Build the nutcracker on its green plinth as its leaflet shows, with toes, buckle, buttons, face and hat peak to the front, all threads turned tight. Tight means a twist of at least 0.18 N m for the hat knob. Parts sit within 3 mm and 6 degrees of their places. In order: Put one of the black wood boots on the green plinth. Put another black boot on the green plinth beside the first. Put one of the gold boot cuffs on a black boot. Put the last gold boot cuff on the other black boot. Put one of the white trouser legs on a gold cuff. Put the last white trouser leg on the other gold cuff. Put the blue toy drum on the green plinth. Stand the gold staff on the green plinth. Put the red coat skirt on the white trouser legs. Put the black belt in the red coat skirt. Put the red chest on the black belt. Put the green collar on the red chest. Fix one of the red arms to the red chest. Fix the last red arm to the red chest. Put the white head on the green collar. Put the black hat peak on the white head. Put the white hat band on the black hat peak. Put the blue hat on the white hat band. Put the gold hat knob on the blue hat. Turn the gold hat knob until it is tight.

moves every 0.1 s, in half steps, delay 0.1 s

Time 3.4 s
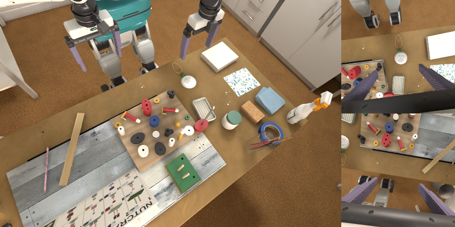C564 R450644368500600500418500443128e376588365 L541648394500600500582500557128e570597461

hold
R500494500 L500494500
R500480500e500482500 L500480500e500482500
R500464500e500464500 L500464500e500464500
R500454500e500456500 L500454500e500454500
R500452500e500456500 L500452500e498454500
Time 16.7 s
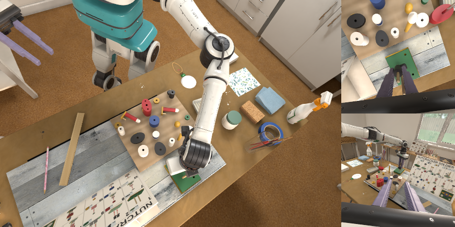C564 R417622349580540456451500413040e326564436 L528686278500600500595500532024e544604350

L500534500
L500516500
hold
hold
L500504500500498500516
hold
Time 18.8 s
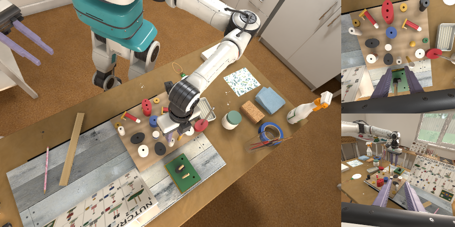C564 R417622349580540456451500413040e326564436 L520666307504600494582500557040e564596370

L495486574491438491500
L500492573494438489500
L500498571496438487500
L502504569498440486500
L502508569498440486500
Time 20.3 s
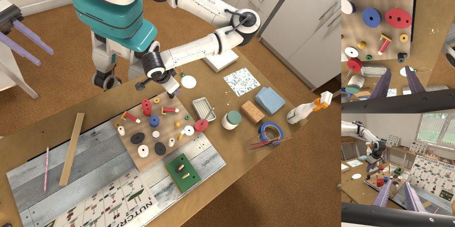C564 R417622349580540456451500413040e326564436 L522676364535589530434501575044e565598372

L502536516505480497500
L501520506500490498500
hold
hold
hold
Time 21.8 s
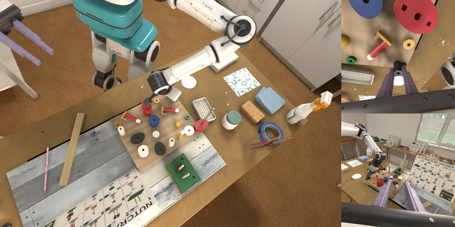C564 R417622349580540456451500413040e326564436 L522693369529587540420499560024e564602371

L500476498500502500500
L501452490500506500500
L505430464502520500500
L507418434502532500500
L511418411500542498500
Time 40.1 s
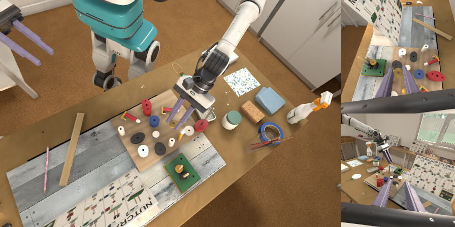C564 R417622348580540456451500413040e326564436 L518660312466585459422499563028e576583404

L527490423500434500500e495522453
L530492419500436500500
L530498415498436500500
L531502412498434500500
L533506410498436500500
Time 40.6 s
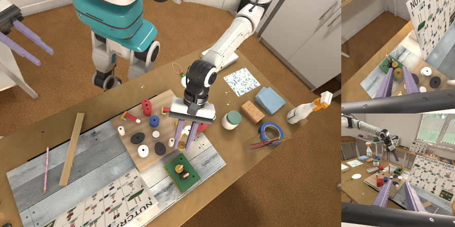C564 R417622348580540455451500413040e326564436 L526658290495585447400499508028e573588388

L533516414500444500500
L527524425500454498500
L518526448498468498500
L510526471498480500500
L506518489500490500500
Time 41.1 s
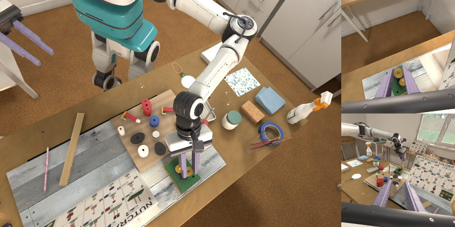C564 R417622348580540456451500413040e326564436 L533663271517585450406499466028e562600368

hold
hold
hold
L502504500
L502510500
L500512500
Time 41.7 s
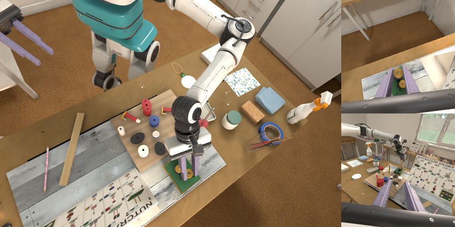C564 R417622348580540456451500413040e326564436 L533665270519585450407499464028e561601367

L500510500
L500510500
L500514500
L500532500
L500550500
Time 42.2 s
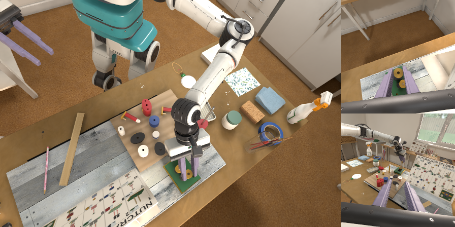C564 R417622348580540456451500413040e326564436 L533668270519585451407499464028e561602366

L500564500
L500568500
L500554500
L500536500e495502495
L500518502
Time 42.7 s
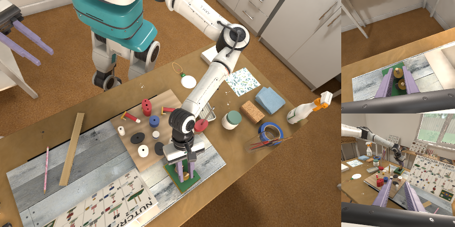C564 R417622348580540456451500413040e326564436 L533683270519585451407499464028e559606365

hold
L500504502500500500500
hold
hold
L500504500502500500516
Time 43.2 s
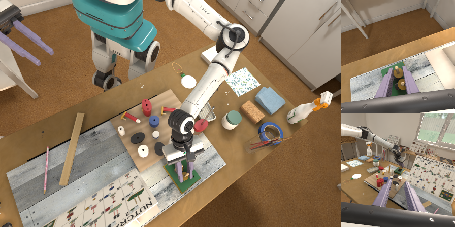C564 R417622349580540456451500413040e326564436 L533685270519584450407499464028e559605364

hold
hold
hold
hold
hold
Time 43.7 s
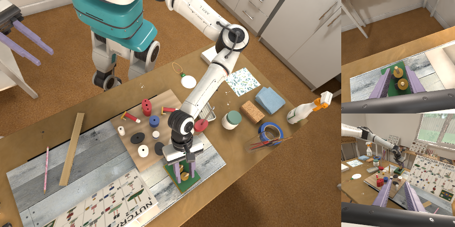C564 R417622348580540456451500413040e326564436 L533686270519585450407500464044e558606364

L499496504
L494482515
L488464531
L480442552502504500500
L476432567506510503497
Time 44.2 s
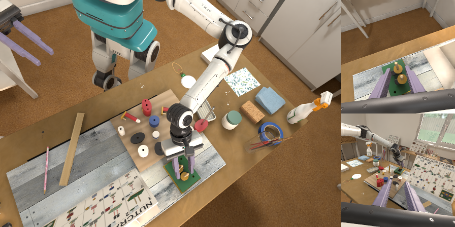C564 R417622348580540456451500413040e326564436 L531680275519585450407500464044e560604366

L473446573518524505500
L475470573529542506500
L476490567536550505500
L479504564538552503500
L479516560538552499500
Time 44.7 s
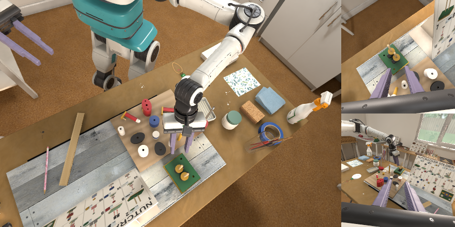C564 R417622348580540456451500413040e326564436 L525671294502594466400501495041e567595376

L482526556539552496500
L486536544533546493500
L491542533527538494500
L495540521519528495500
L499532510513518496500
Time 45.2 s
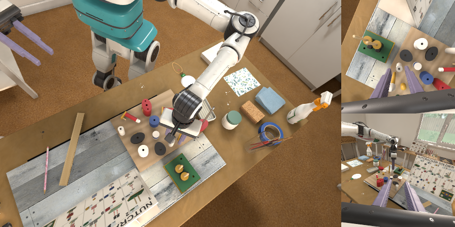C564 R417622348580540456451500413040e326564436 L521679306498600496407500537041e564599371

L499520504507508497500
hold
hold
hold
L500524498498500500500
L500548498
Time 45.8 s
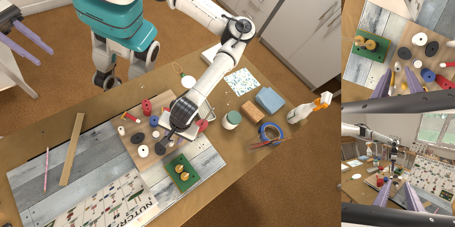C564 R417622348580540456451500413040e326564436 L521683307500600501409500542041e562601368

L500552500
L500540500500500498460
L500522500
hold
hold
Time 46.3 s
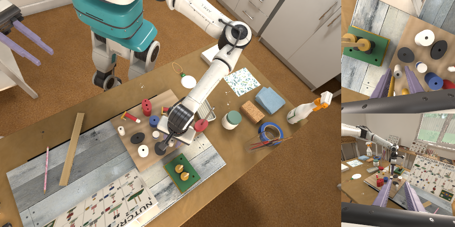C564 R417622348580540456451500413040e326564436 L521693307501600500409501542040e560604366

hold
hold
L500496500
L500480498
L501458494500498500500
L505432479500492500500
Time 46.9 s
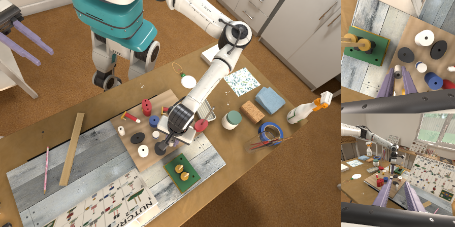C564 R417622348580540456451500413040e326564436 L521692306501600500409501542023e561604366

L510414459500486500500
L514408443500480500500
L516410434500478500500
L517416428500478500500e462492458
L517428428500480500500
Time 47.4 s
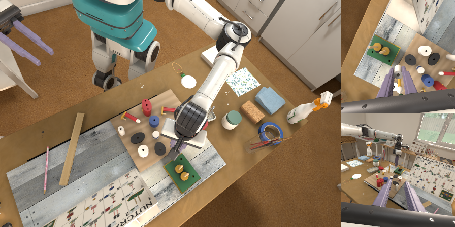C564 R417622348580540456451500413040e326564436 L524669295500600500404500529023e557602362

L514450433500484498500
L512476447498488498500
L509502465498492498500
L505518482
L501516492
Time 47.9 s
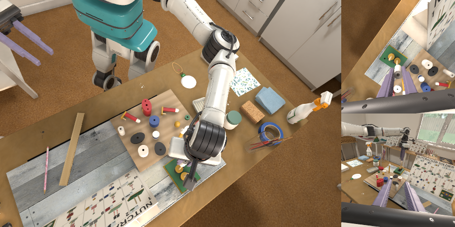C564 R417622348580540455451500413040e326564436 L527658279500600501401500515023e545601351

hold
hold
hold
L502504500
L500506500
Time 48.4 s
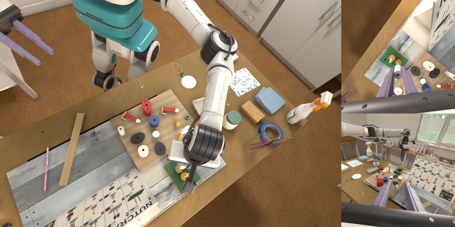C564 R417622348580540456451500413040e326564436 L527661278501600500401500515023e545601351

L500508500
L500510500
L500512500
L500514500
L500528500
